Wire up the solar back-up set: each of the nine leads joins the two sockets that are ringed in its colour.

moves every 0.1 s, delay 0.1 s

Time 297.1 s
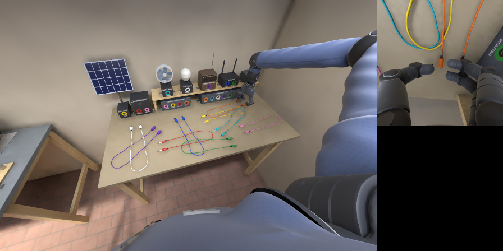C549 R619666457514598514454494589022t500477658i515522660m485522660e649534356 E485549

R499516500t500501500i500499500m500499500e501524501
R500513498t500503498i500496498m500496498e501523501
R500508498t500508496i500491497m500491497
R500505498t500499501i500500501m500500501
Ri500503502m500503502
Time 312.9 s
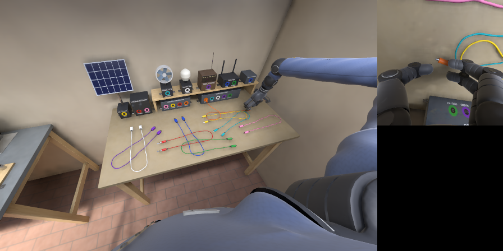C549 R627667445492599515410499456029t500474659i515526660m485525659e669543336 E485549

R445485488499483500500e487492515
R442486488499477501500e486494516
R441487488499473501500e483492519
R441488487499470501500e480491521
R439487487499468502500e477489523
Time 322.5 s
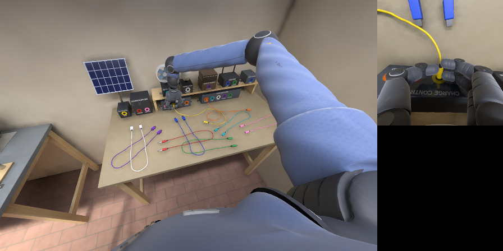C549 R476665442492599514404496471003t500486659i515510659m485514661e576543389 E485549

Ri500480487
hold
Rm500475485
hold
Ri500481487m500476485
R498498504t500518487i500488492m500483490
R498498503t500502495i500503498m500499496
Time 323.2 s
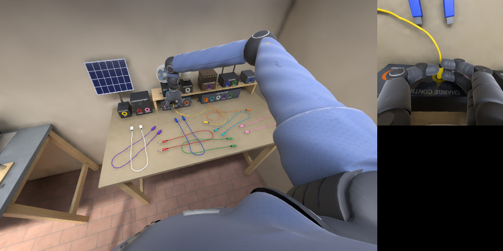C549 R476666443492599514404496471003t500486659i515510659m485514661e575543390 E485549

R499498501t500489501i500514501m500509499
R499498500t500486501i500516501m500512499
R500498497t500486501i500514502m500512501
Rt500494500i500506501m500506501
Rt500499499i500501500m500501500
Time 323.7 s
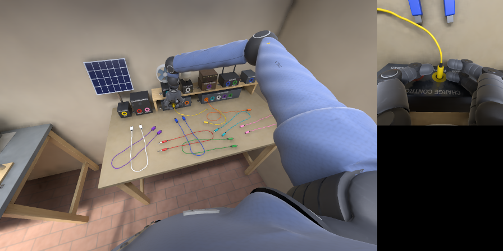C549 R476666442492599514404496471030t500473659i515525660m485525660e576543389 E485549

R499496497
R500488494
R502479488
R505475477500501500500
R510476466500503500500e519487496
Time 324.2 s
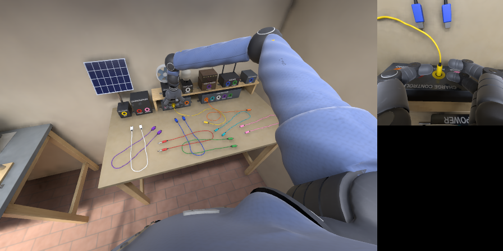C549 R477660438492599515404496471030t500473659i515525660m485525660e579540388 E485549

R519480459500507500500e527487494
R529482459500510500500
R543488471499513500500
R555492487499516500500
R560497500499518500500e547501485
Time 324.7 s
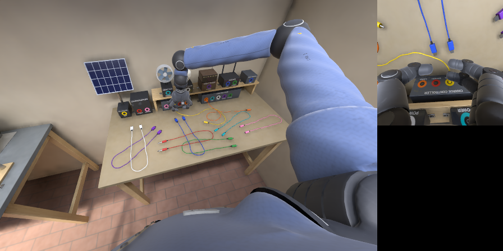C549 R493651421494598517401496488030t500473659i515525660m485525660e596534385 E485549

R560499507499519500500e544501484
R559499510499519499500e540502484
R559498510500520499500e539504483
R559498509500522500500e540505481
R560498509500523500500e535497481
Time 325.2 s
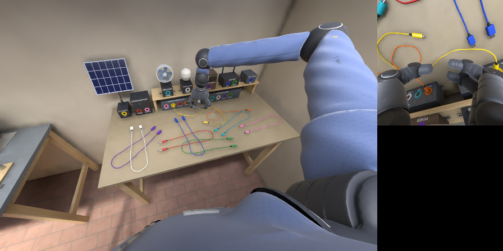C549 R526650426499598518403495525030t500473659i515525660m485525660e620534375 E485549

R560499510501523499500e531490481
R558498510501522499500e529493481
R558498510501523500500e529501481
R558498510500523500500e527506482
R560498510500522499500e527506481
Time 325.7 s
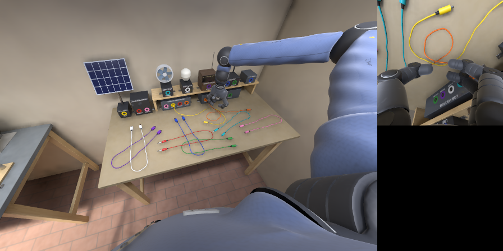C549 R556650431506598517421494560030t500473659i515525660m485525660e639532364 E485549

R560498510501522499500e524506482
R559498509501521499500e523506482
R558498509501520499500e521507483
R558499510501519499500e518507485
R559501510500517499500e516507486
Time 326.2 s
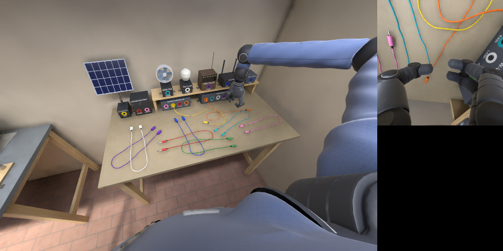C549 R588651437512598514451494587030t500473659i515525660m485525660e652535353 E485549

R556508509500515499500e513508488
R551515508501514499500e510510491
R540520507501511499500e505510496
R531523505501508499500
R520522503501504499500
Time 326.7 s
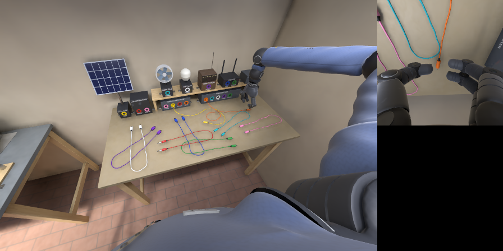C549 R619659443516598510479494598030t500473659i515525660m485525660e659538347 E485549

R513517501
R506508500
R501501499
hold
R498498498500500500500
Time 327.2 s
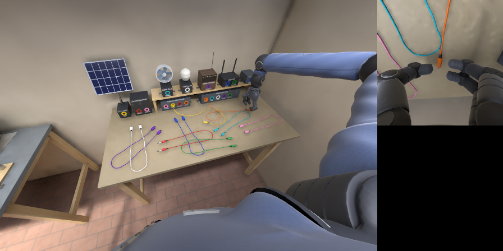C549 R624665444517598510481494598030t500473659i515525660m485525660e660542347 E485549

R499499499500501500500t500505500i500496500m500496500
R499504500500502500500t500506500i500495500m500495500
R498510500500503500500i500495500
R498513499500503500500t500501499i500498499m500498499
R498514499t500507496i500493497m500493497
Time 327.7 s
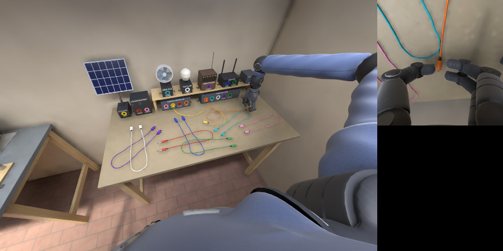C549 R624669444517598509484494599020t500479658i515521660m485521660e659543348 E485549

R499512499500501500500t500499499i500498499m500498499
R499510498t500505497i500494498m500494498
R499507498t500497503i500502502m500502502
R499503499
R500500499
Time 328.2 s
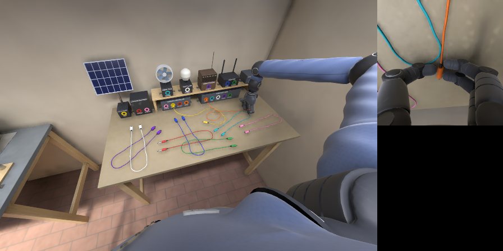C549 R624675444517598508486494599013t500481657i515517659m485517659e657546349 E485549

Rt500499501
Ri500502501
Rt500499500i500502501
R499499499t500504500i500497501m500496500
Rt500505500i500496501m500495500
Rm500495500
Rt500504500i500496500m500496500
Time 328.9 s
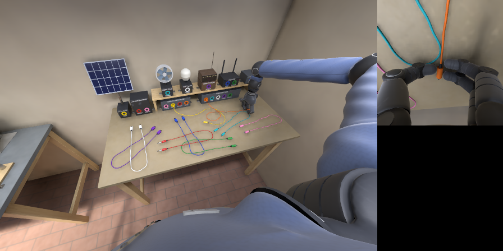C549 R624675444517598508486494599012t500482658i515516660m485517660e657546349 E485549

Rt500504497i500496498m500496498
Rt500503498i500497499
Rt500502499m500498499
Rt500502499m500497499
Rt500503499
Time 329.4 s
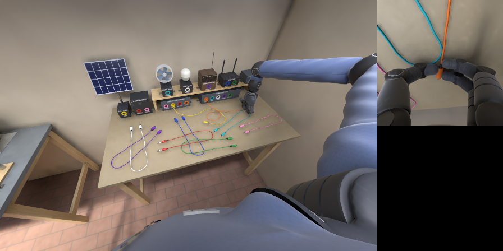C549 R624675444517598508486494599006t500485658i515513659m485514660e657546349 E485549

Ri500497499m500496498
Rt500504498
Rt500505498i500496499m500495498
hold
Rt500506497
Ri500495498m500494497
Rt500507496m500493497
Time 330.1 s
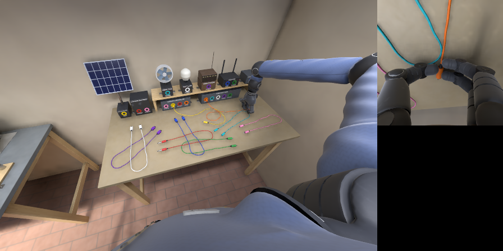C549 R624675444517598508486494599005t500486658i515513659m485514660e657546349 E485549

Ri500494498
R499498498t500508496m500492497
R497492498i500494497m500492496
R494484498t500509495i500493497m500491496e498495502
R489474497500499500500t500510494e499488500
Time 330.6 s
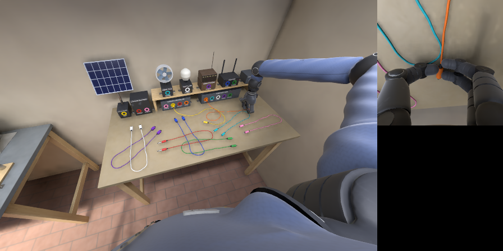C549 R623674443517598508486494599005t500486658i515512659m485514660e657546349 E485549

R484466495500497500500i500493496m500490495
R475461492500492500500t500511494i500492496
R464458491499487500500m500489495
R452467488499481500500t500512493
R444478486499477500500i500491495m500488494e489490510
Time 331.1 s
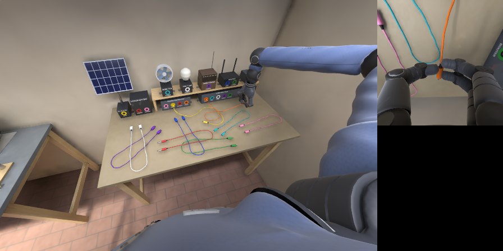C549 R610655441515598511471494595004t500486659i515511659m485514661e658538348 E485549

R438487485499474500500t500513492e486491513
R436494485499472500500i500490495m500487493e482493516
R436499485499470500500t500514492
R436498485499469500500
R438498484499469501500t500515491i500489494m500486493e479498517
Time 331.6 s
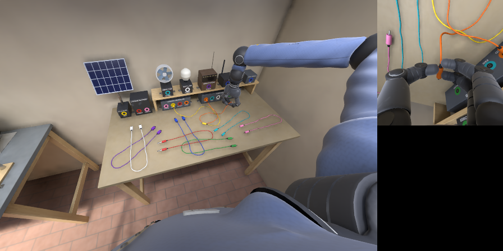C549 R576651433509598516427495568004t500486659i515511660m485514661e651534355 E485549

R437498484499468501500e478496517
R437497484499468500500t500516490m500485492e476497518
R437497485499468500500t500516489i500488493m500484491e471497520
R436498485499469500500e468497521
R437499486499472501500t500517489i500487493e467497520
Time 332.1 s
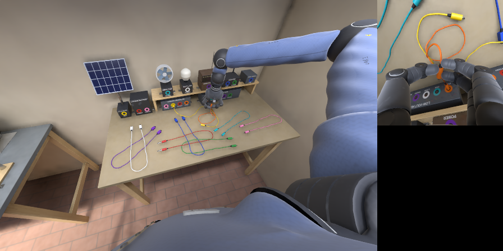C549 R542651425499599517401497514003t500486659i515510659m485514661e636531365 E485549

R436502488499474501500
R438506494500476500500t500518487i500487492m500483490
R449517508500480500500
R462528523500484500500e464516518
R477529532500491501500t500520487i500486492m500481490e470517514
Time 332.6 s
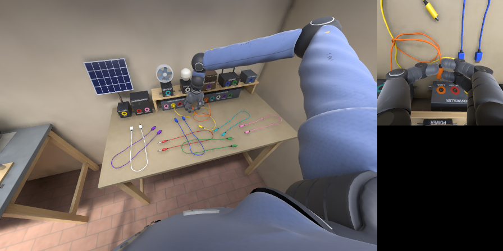C549 R511657425493599514405497470003t500486659i515510660m485514661e615531378 E485549

R487523534500497501500e478517510
R493513529t500520486i500485491m500481489e483512507
R495504522t500521485i500484490m500480488
R498499513
R499498504t500522484i500483490m500479488
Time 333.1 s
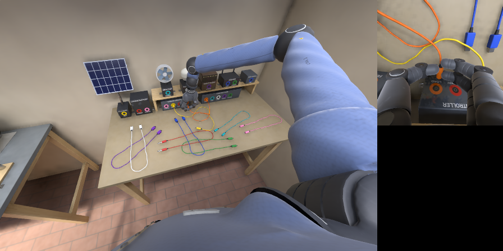C549 R505666440492599512407497464003t500486660i515510660m485514662e601537383 E485549

Rt500520486i500485491m500481489
hold
hold
hold
hold
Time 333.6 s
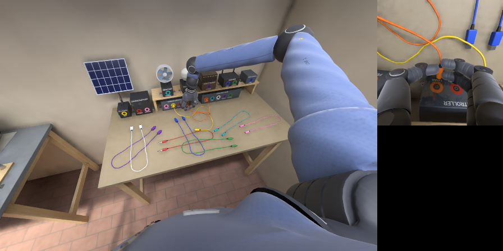C549 R505666440491599513406497465003t500486660i515510660m485514662e601537383 E485549

R498497504498503499500
R497496509496505498500
R496497511496504499500
R496498509
R497498507
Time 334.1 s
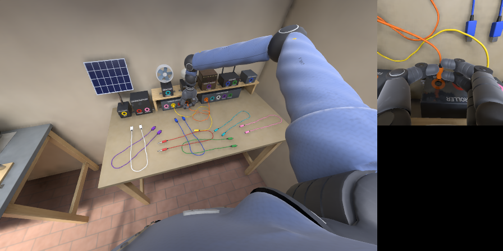C549 R504666444493599509405496470003t500486660i515510660m485514662e597538385 E485549

R498498505
R498498505
R498498506
R498498506
R497498507t500522483i500483489m500479487
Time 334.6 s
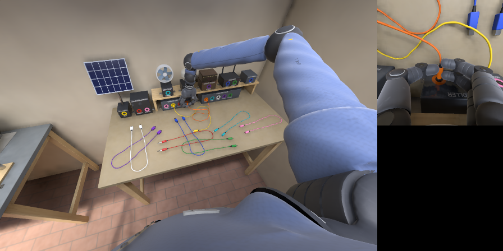C549 R503665448493599508405496470003t500486660i515510660m485514662e594538386 E485549

R497499509t500524482i500481488m500477486
R496498510t500527479i500479486m500475484
hold
R498498506501500500500
R498498506
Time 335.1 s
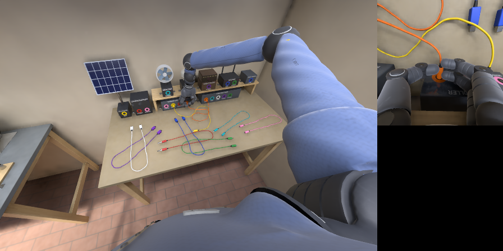C549 R502666450493599508405496470003t500487660i515510660m485514662e592539387 E485549

hold
Rt500526479
R498498504t500517487i500488491m500484489
R498498503t500500495i500504498m500501496
R499498502t500486499i500516500m500513499
R499498500t500483500i500519501m500515499
R500498497t500484502i500517502m500514501
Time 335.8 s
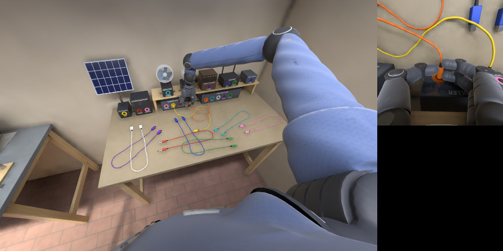C549 R502666450493599509405496470005t500486658i515512658m485515660e592539386 E485549

R500497496t500493501i500507500m500506500
Ri500501500
R500496497
R501488494t500501500e502494499
R502478488e507487497
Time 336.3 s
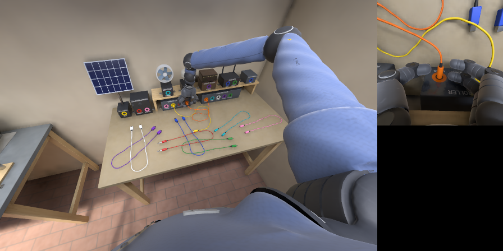C549 R503665449493599509405496469036t500470659i515529660m485528660e593539386 E485549

R505474475e517486494
R508475463e523488492
R501479453e519491493
R489483448e509493496
R468488454500499500500e488496503
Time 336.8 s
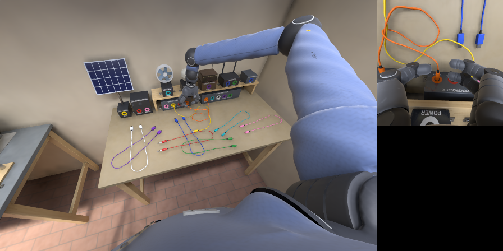C549 R505654434493599510405496470035t500470659i515528660m485528660e603531382 E485549

R450494465e466499510
R440497473500499499500e453501513
R438498478501499500500e450503512
R438499479e449504510
R440499479501499501500e448504508
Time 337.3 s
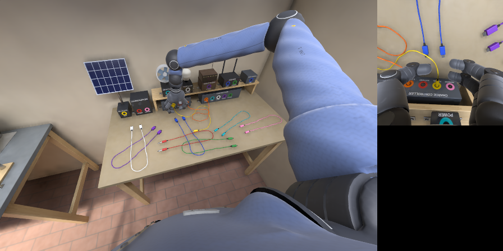C549 R480650416493599511405497468035t500471659i515528660m485528660e586528386 E485549

R439498479502499501500e446505506
R438498479e445506504
R438499479502499501500e443505501
R439499480e443504498
R439499480502499501500
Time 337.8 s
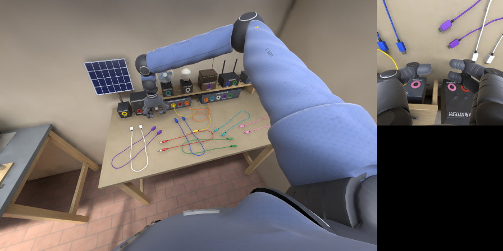C549 R447651406492599514406497467035t500471659i515528660m485528660e555530389 E485549

R440501480
R443507481e445512492
R446514482501499500500e447515490
R455521485502499501500e455517490
R467526488
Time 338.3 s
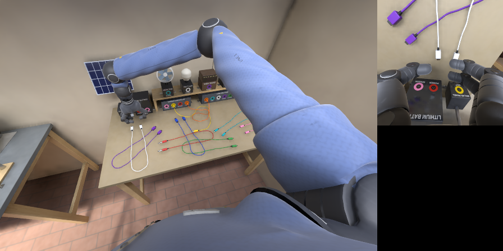C549 R415654396492599515406498466035t500471659i515528660m485528660e524534385 E485549

R478524492
R486519495
R493510497
hold
hold
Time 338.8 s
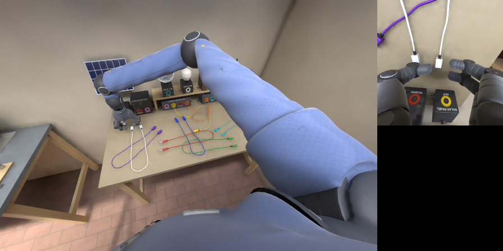C549 R404665392491598516406497465035t500471659i515528660m485528660e512542382 E485549

hold
R500505499500502500500t500504500i500496500m500496500
R500512499500503500500t500505500i500495500m500495500
R500515498500503500500i500495500
R500515498t500503500i500496500m500495500
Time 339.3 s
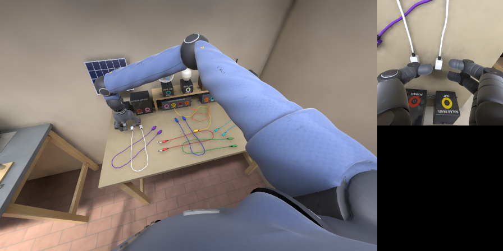C549 R404668393491598516405497467030t500473659i515526660m485526660e512544382 E485549

R500513499501501500500t500502500i500497500
R500510499t500500499m500498500
R500508499t500507496i500493497m500494497
R499505499t500501499i500498499m500498499
Rt500506498i500495498m500495498
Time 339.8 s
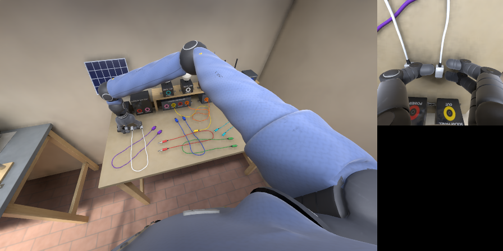C549 R404675392492598517405497469021t500477658i515520660m485521659e511549382 E485549

Rt500498502i500504502m500503502
Ri500505503
Rt500496502
Rt500498501i500505503
Rt500506500i500498502m500495500
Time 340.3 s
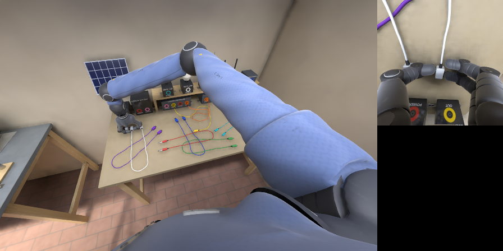C549 R404675392492598517405497469020t500478658i515519659m485521660e511549382 E485549

Rt500506500i500497501m500495500
Ri500496501m500495500
Rt500499500i500496501m500500499
Ri500496501m500501500
Rt500500499i500499500m500499499
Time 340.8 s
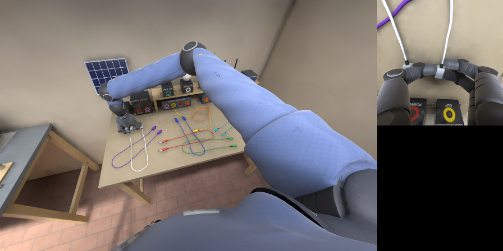C549 R404675392492598517405497469013t500482659i515517659m485518660e511549382 E485549

Rt500511494i500493497m500490496
Rt500520488i500486492m500482491
Rt500525484i500481489m500478488
Rt500523485i500483491m500480489
Rm500479489
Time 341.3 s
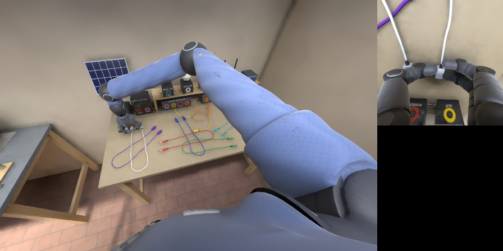C549 R404675392492598517405497469009t500483658i515512658m485517659e511549382 E485549

Rt500520487i500486493m500481491
Rt500521486i500485492m500480490
Ri500486492
Rt500520487i500487493m500481491
Rt500519488m500482491
Rt500518489i500488494m500483492
Rt500517489i500489494
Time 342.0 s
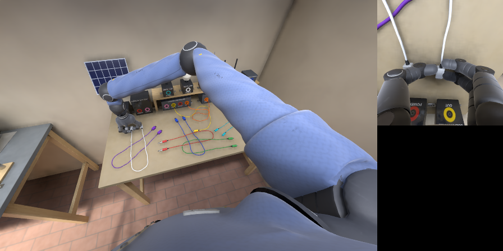C549 R404675392492598517405497469008t500483659i515512658m485517660e511549382 E485549

Rt500517490m500484493
R500498499t500521486i500486492m500481490
R502492499t500525482i500482489m500477487
R504483500t500524484i500483491m500478488
R506473501t500521487i500486493m500481490e507482502
R509465502t500519488i500487494m500482491e511477503
R513455503t500519487i500487493e517473504
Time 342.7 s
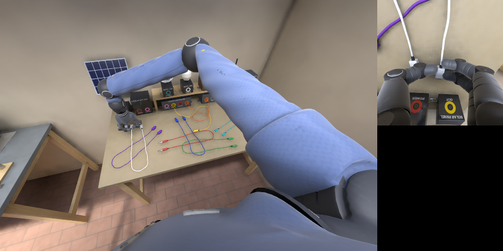C549 R406669393491598517405497469008t500484659i515512659m485517661e514544382 E485549

R520450506t500520486i500486492m500481490e524470505
R530452509499499499500t500522484i500484490m500479488e533470506
R541458512t500525482i500482489m500477487e542473507
R550470515t500526481i500481489m500475486e550482508
R556482517500499499500e553488507
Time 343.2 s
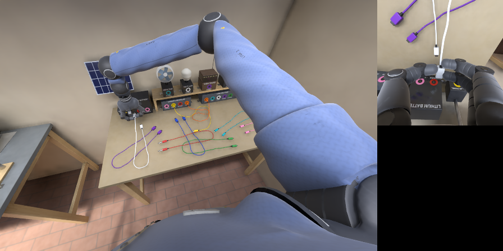C549 R420645397491598517405497468008t500484659i515511659m485517661e531528386 E485549

R559490518e558494506
R560494518t500525482i500482490m500477487e559497504
R560495518499499499500t500523484i500484491m500479488e557497501
R559494518t500521486i500486492m500480490e556496498
R559494518500499499500t500520487m500481490e556498496
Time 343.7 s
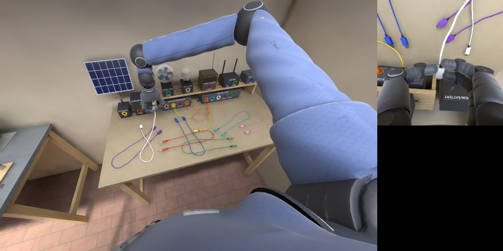C549 R448639406491598517406497467008t500484659i515511659m485516661e562523388 E485549

R560495518e555500494
R559495518500499499500e556499491
R559494518e554501489
R559494517e552501487
R558495519500499499500e550500485
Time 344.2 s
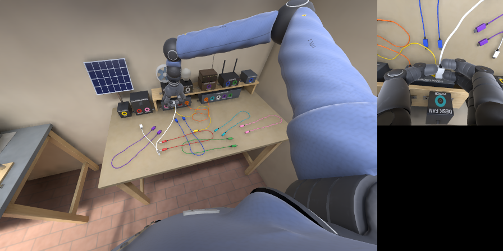C549 R481637417491598517406498465008t500484660i515511659m485516661e593521383 E485549

R556496522e544502485
R545496526e531504489
R523499533e510504497
R502501535t500521486m500480490
R492501530t500522485i500485491m500480489
